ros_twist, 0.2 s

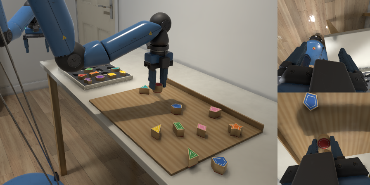R 465 -345 82, 0 -1 -100, -98 22 0, 37. L 355 447 68, 0 0 -100, 87 -50 0, 94. Base. Camera -227 -974 462, 63 66 -41, 73 -68 2

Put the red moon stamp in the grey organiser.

right_twist: {linear: {x: 0.016, y: 0.293, z: 0.001}, angular: {x: 0.00, y: 0.00, z: 0.00}}
right_gripper: {position: 0.035}
left_twist: {linear: {x: 0.000, y: 0.000, z: 0.000}, angular: {x: 0.00, y: 0.00, z: 0.00}}
left_gripper: {position: 0.094}
cmd_vel: {linear: {x: 0.000, y: 0.000}, angular: {z: 0.00}}
